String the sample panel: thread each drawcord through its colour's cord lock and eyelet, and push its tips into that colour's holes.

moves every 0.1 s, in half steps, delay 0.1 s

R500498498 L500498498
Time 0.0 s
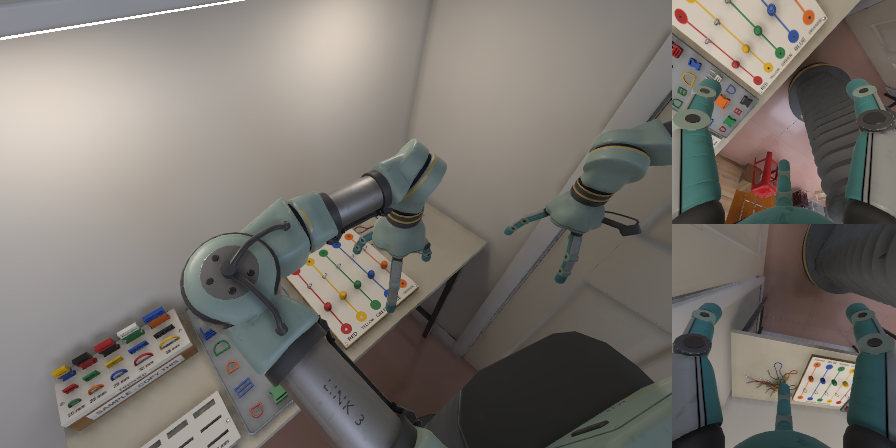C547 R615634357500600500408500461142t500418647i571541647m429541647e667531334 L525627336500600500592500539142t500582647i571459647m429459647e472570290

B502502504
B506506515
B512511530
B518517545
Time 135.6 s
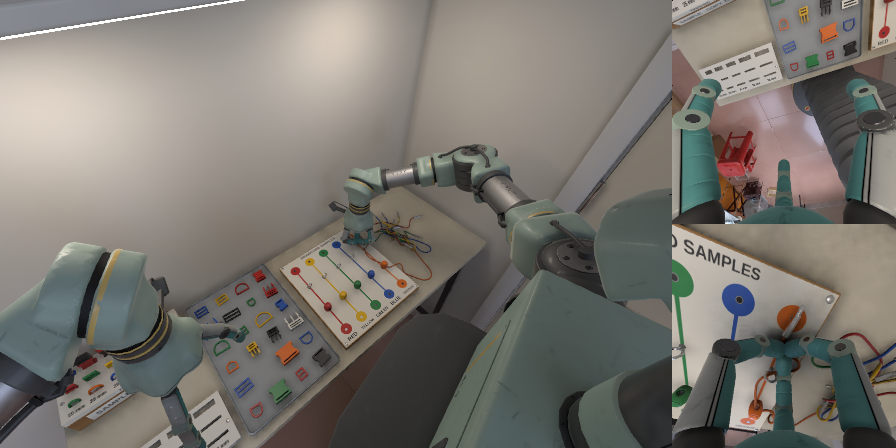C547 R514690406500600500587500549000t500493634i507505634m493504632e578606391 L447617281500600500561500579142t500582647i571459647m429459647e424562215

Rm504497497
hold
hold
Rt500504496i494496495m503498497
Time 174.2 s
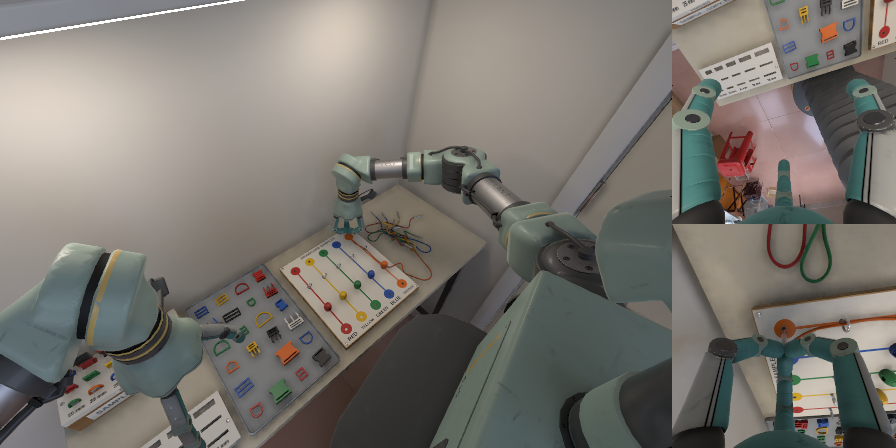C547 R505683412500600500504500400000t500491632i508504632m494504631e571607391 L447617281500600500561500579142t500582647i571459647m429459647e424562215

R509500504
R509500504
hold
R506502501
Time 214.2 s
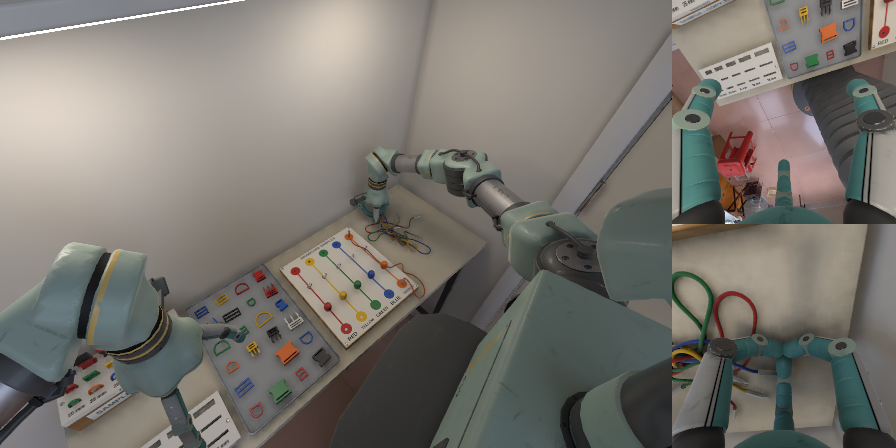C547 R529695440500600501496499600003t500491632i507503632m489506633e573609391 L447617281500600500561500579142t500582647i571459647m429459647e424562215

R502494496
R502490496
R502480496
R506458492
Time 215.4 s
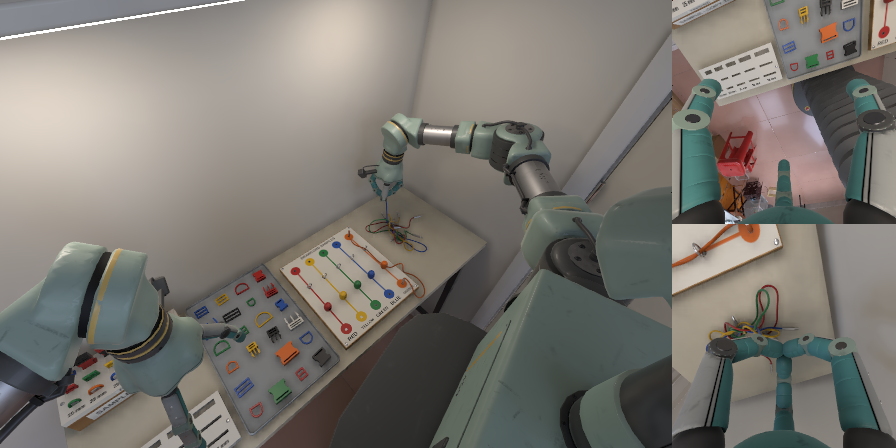C547 R535662433492600504521498598003t500491632i507503632m490506633e595593392 L447617281500600500561500579142t500582647i571459647m429459647e424562215

R522378470500552520500
R523378469497552521500
R523380469497552521500
R525380469496550523500
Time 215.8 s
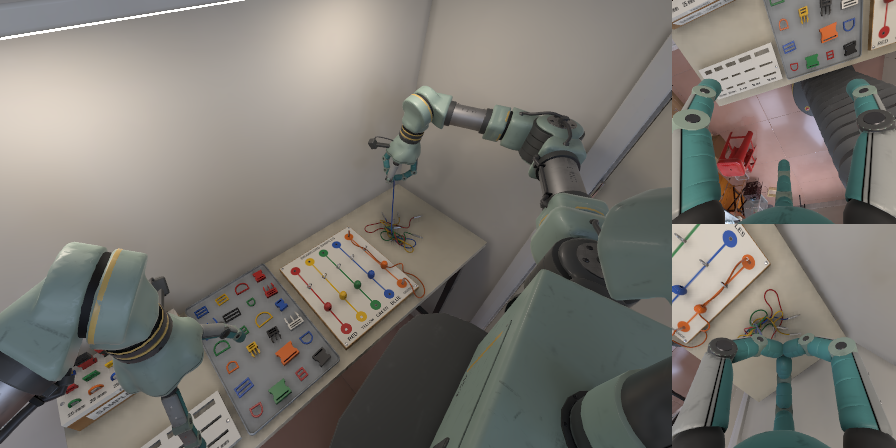C547 R538641429481598509551502586003t500491632i507503632m490506633e609587388 L447617281500600500561500579142t500582647i571459647m429459647e424562215

R524380471495550522500
R524382471492548523500
R521388472493546521500
R518408475494538517500
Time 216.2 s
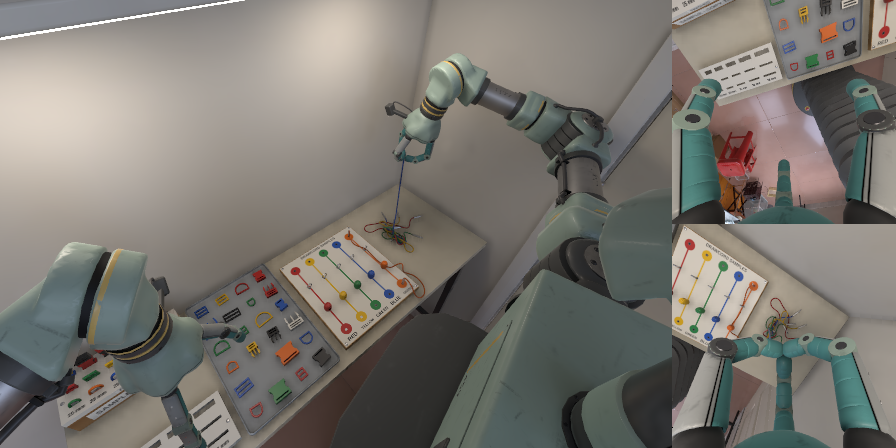C547 R543620424471595513574513565003t500491632i507503632m490506633e618584384 L447617281500600500561500579142t500582647i571459647m429459647e424562215

R513432482494526513500
R508462488497514507500
hold
hold
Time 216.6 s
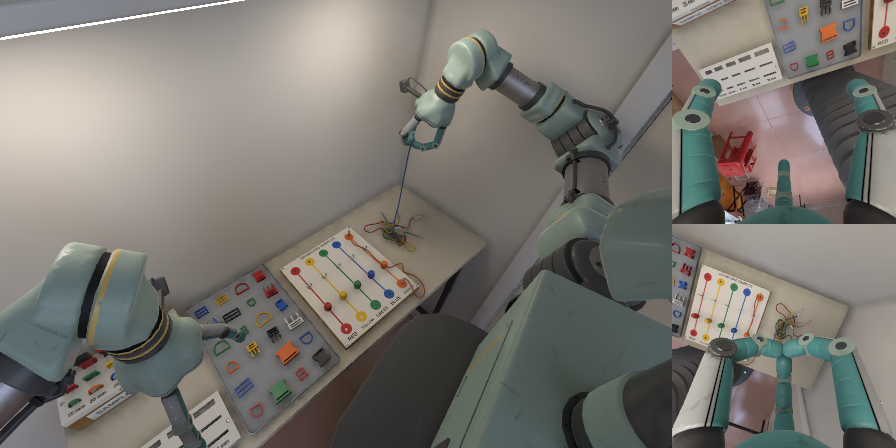C547 R545609421466593516583521552003t500491632i507503632m490506633e622582382 L447617281500600500561500579142t500582647i571459647m429459647e424562215

hold
hold
R504474491494518508500
R508448486489540519500
R513426482483558528500
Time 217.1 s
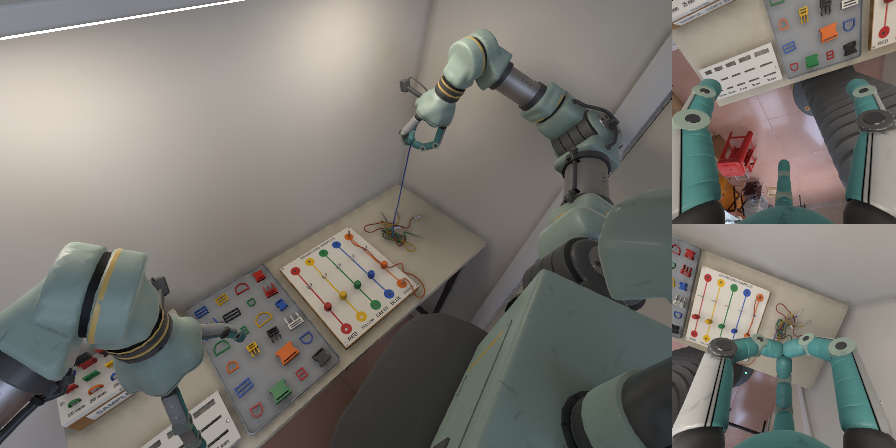C547 R545608421466593516584522550003t500491632i507503632m490506633e622582382 L447617281500600500561500579142t500582647i571459647m429459647e424562215

R516420479482564531500
R516414479478566534500
R515414476475564535500
R514412478471564535500
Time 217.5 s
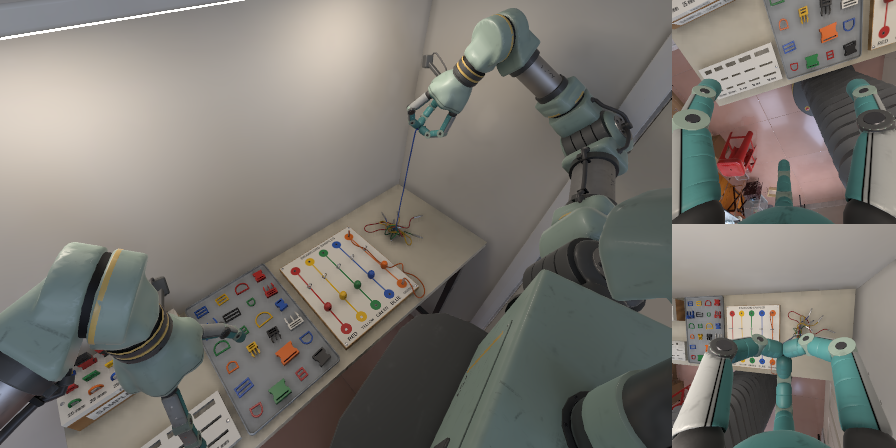C547 R547594418456587521590542513003t500491632i507503632m490506633e626582380 L447617281500600500561500579142t500582647i571459647m429459647e424562215

R514414478468562536500
R513412480468562536500
R513412480467558534500
R513412480468554532500
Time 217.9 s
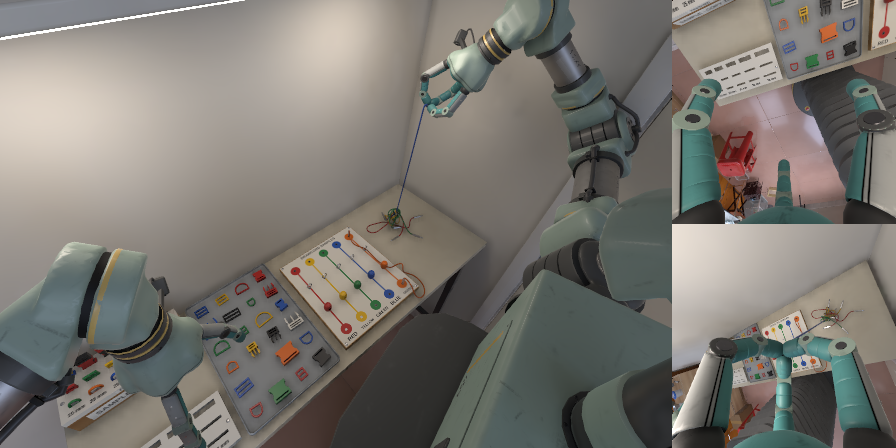C547 R549579415446580525574560470003t500491632i507503632m490506633e627580379 L447617281500600500561500579142t500582647i571459647m429459647e424562215

R511414481467550529500
R511416481467548529500
R510418483466546526500e474466510
R510416483467544525500e474464508
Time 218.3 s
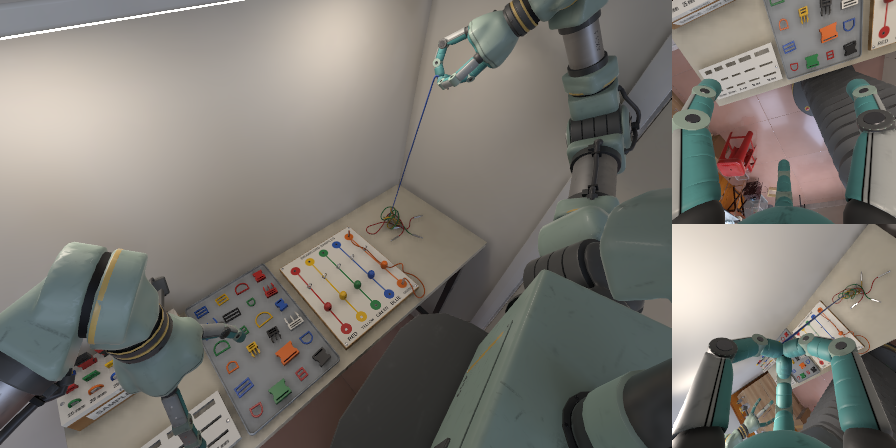C547 R551563412439575528547562436003t500491632i507503632m490506633e624577381 L447617281500600500561500579142t500582647i571459647m429459647e424562215

R510418483467542525500e473460507
R509426484470538522500e476462505
R506440487477530518500
R504462491486518511500
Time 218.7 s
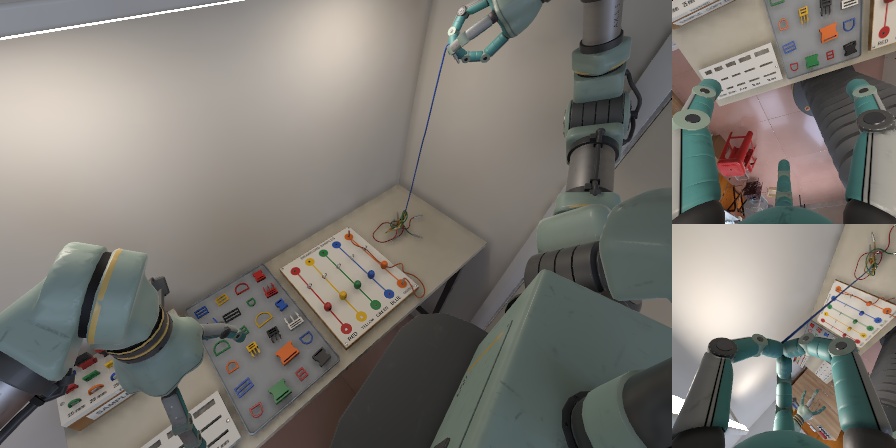C547 R553549410436571529517551416003t500491632i507503632m490506633e619570382 L447617281500600500561500579142t500582647i571459647m429459647e424562215

hold
hold
hold
hold
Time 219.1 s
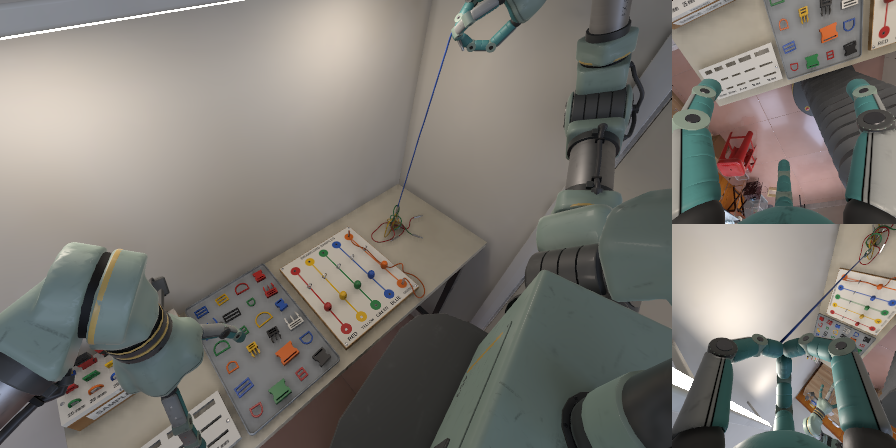C547 R553545409435569530508546412003t500491632i507503632m490506633e618568382 L447617281500600500561500579142t500582647i571459647m429459647e424562215

hold
hold
hold
hold
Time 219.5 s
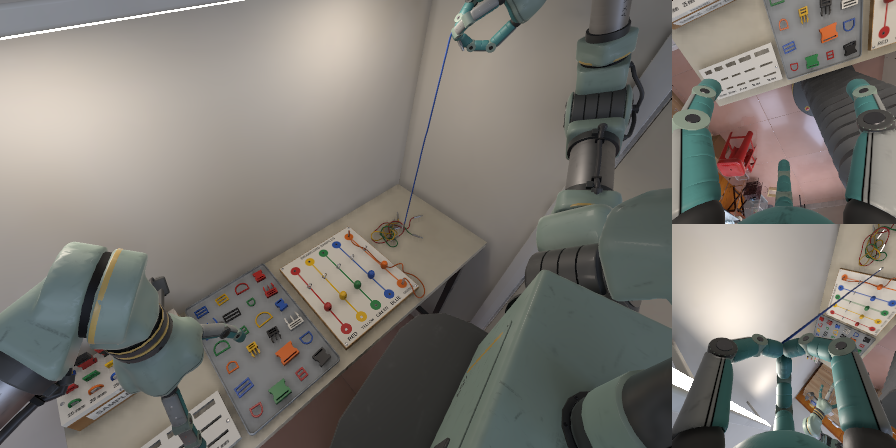C547 R553545409435569530508546412003t500491632i507503632m490506633e618568382 L447617281500600500561500579142t500582647i571459647m429459647e424562215

hold
hold
hold
hold
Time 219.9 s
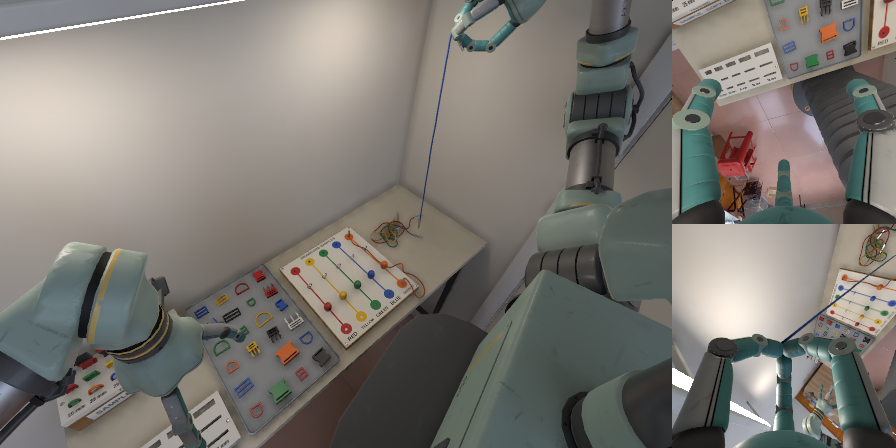C547 R553545409435569530508546412003t500491632i507503632m490506633e618568382 L447617281500600500561500579142t500582647i571459647m429459647e424562215

hold
hold
hold
hold
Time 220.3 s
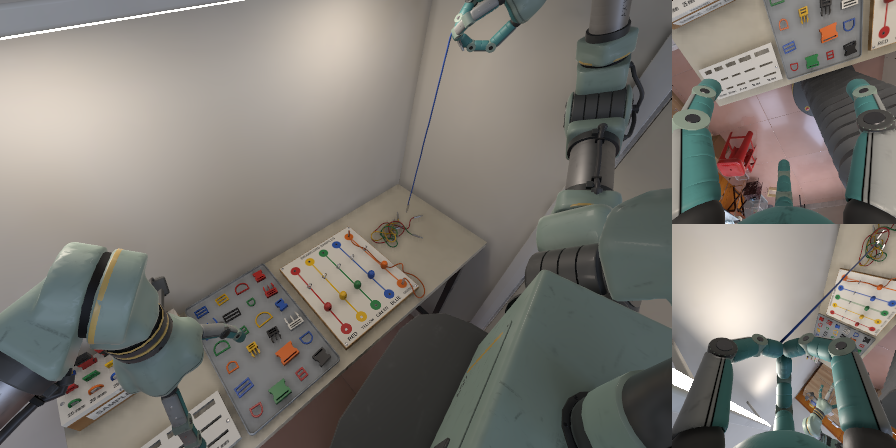C547 R553545409435569530508546412003t500491632i507503632m490506633e618568382 L447617281500600500561500579142t500582647i571459647m429459647e424562215

hold
hold
hold
hold
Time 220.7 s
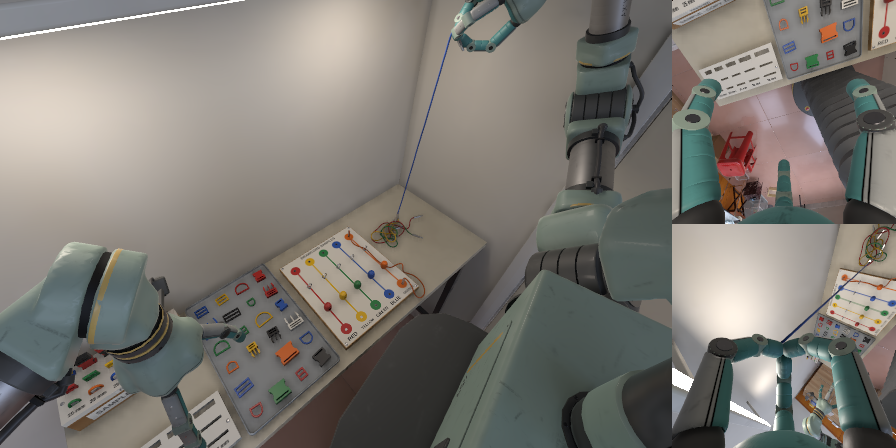C547 R553545409435569530508546412003t500491632i507503632m490506633e618568382 L447617281500600500561500579142t500582647i571459647m429459647e424562215

hold
hold
hold
hold
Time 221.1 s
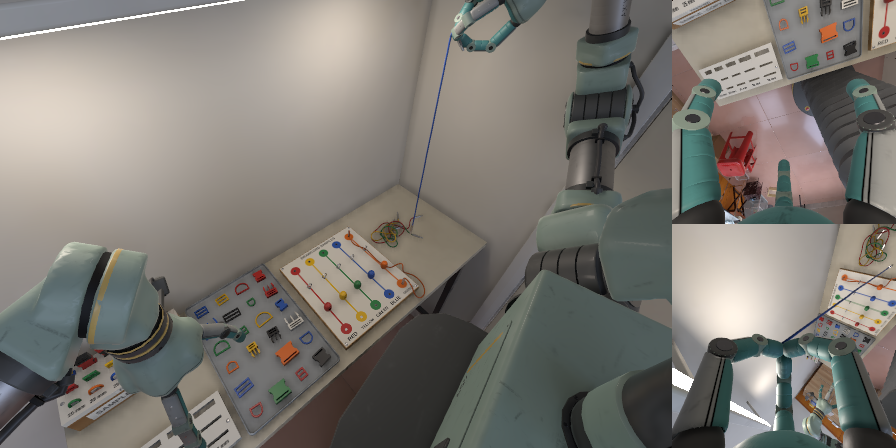C547 R553545409435569530508546412003t500491632i507503632m490506633e618568382 L447617281500600500561500579142t500582647i571459647m429459647e424562215

hold
hold
hold
hold
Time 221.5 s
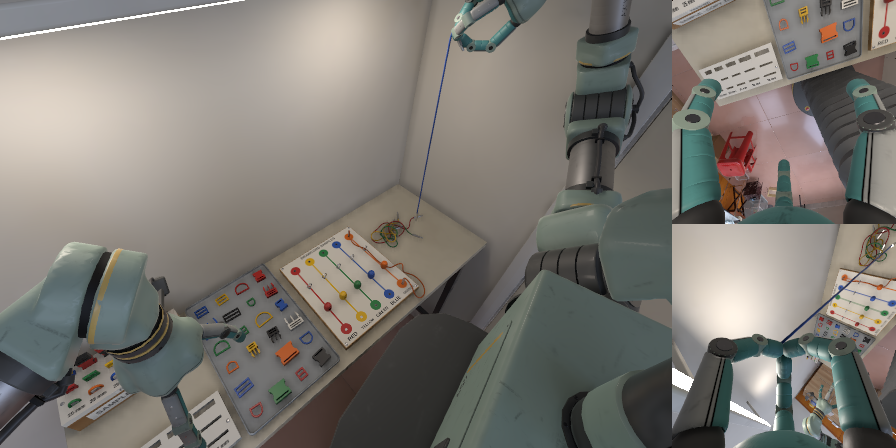C547 R553545409435569530508546412003t500491632i507503632m490506633e618568382 L447617281500600500561500579142t500582647i571459647m429459647e424562215

hold
hold
hold
hold
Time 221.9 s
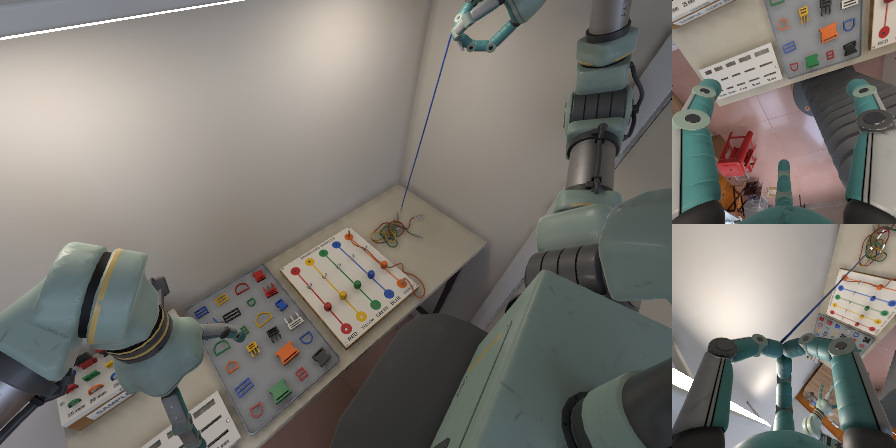C547 R553545409435569530508546412003t500491632i507503632m490506633e618568382 L447617281500600500561500579142t500582647i571459647m429459647e424562215

hold
hold
hold
hold
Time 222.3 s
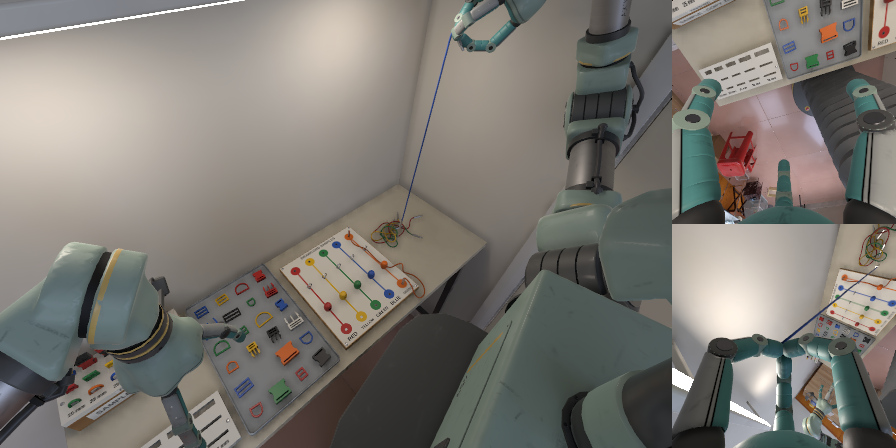C547 R553545409435569530508546412003t500491632i507503632m490506633e618568382 L447617281500600500561500579142t500582647i571459647m429459647e424562215

hold
hold
hold
hold
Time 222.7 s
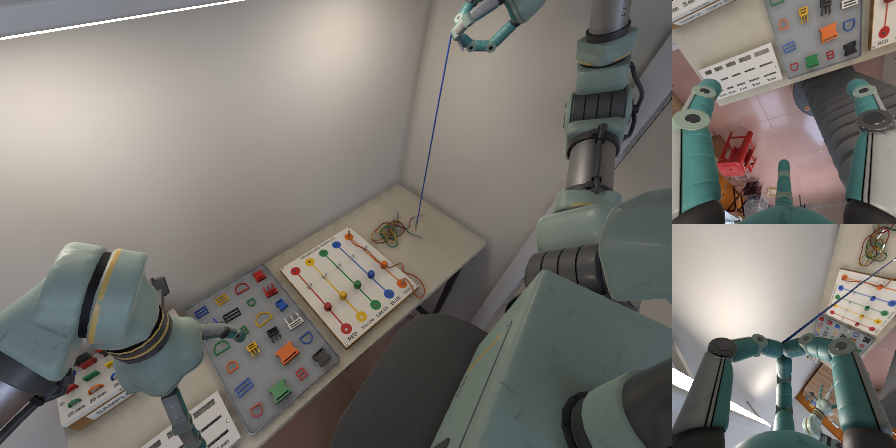C547 R553545409435569530508546412003t500491632i507503632m490506633e618568382 L447617281500600500561500579142t500582647i571459647m429459647e424562215

hold
hold
hold
hold
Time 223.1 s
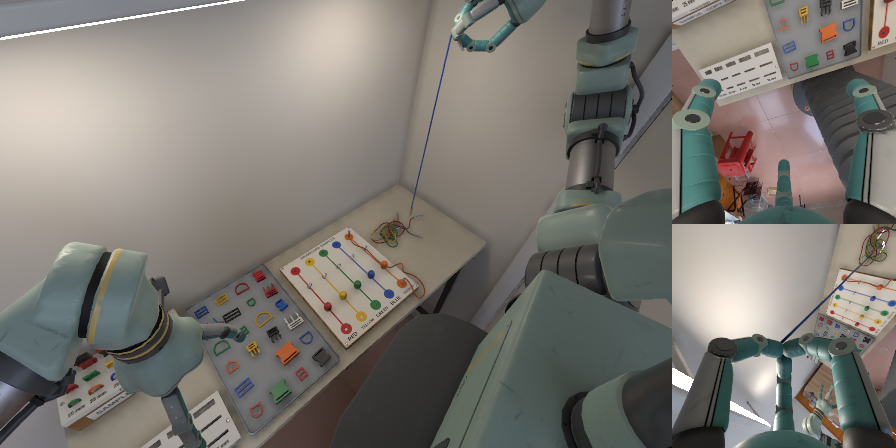C547 R553545409435569530508546412003t500491632i507503632m490506633e618568382 L447617281500600500561500579142t500582647i571459647m429459647e424562215

hold
hold
hold
hold
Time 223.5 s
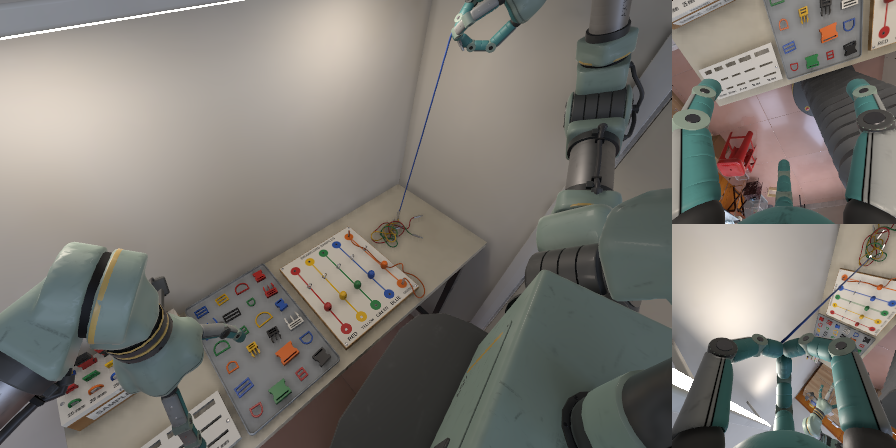C547 R553545409435569530508546412003t500491632i507503632m490506633e618568382 L447617281500600500561500579142t500582647i571459647m429459647e424562215

hold
hold
R509498491
R517500486
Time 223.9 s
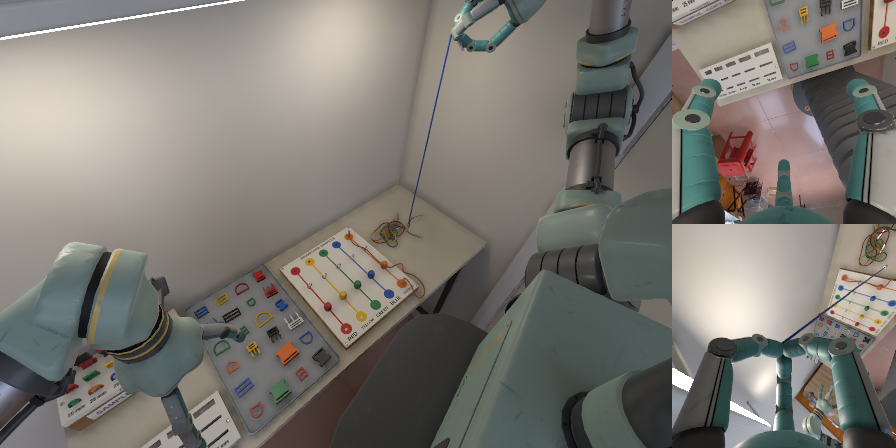C547 R553545409435569530508546412003t500491632i507503632m490506633e618568382 L447617281500600500561500579142t500582647i571459647m429459647e424562215

R525502483
R528502482
R526502481
R526502481
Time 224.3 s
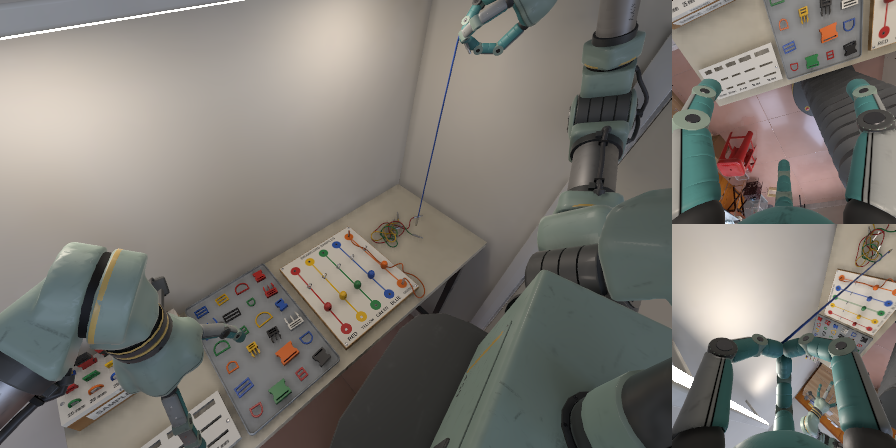C547 R557546407434569530508546412003t500491632i507503632m490506633e621569381 L447617281500600500561500579142t500582647i571459647m429459647e424562215

R525502483
R525502483
R523504482
R526502481
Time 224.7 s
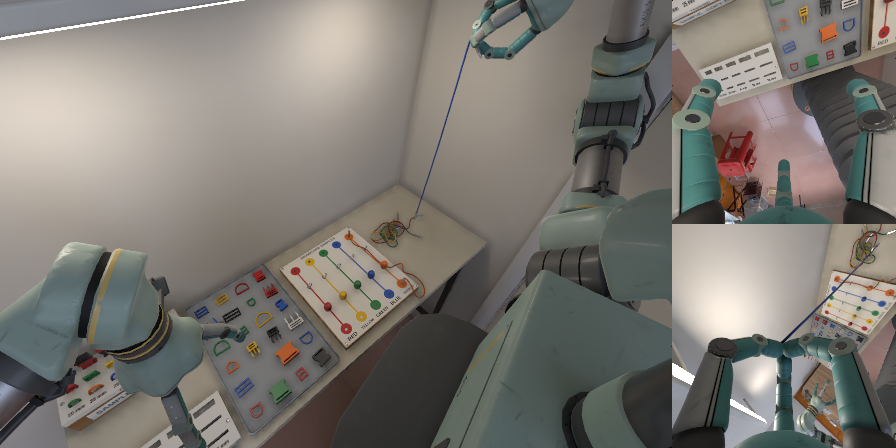C547 R561547405434569530508546412003t500491632i507503632m490506633e624571380 L447617281500600500561500579142t500582647i571459647m429459647e424562215

R526502481
R526502481
R525504483
R523508482502498496500
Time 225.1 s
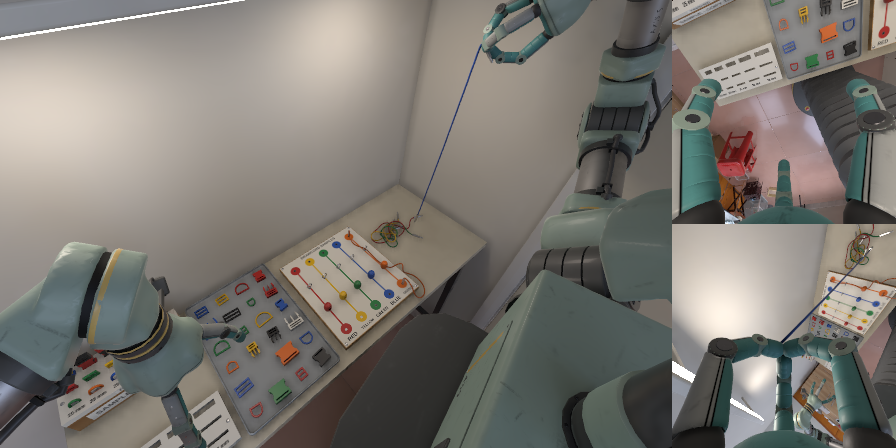C547 R566548402434569530508546412003t500491632i507503632m490506633e626573378 L447617281500600500561500579142t500582647i571459647m429459647e424562215

R517526486507490490500
R509552491514478482500
R504592495526462472500
R501622498534448463500
